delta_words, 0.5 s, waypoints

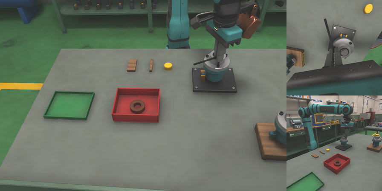R 202 518 641, 1 100 0, -36 0 93, 4. Camera 662, -5 73 68, 100 7 0

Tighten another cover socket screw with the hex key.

R right 2 down 7 near 2 ccw 37 close 4
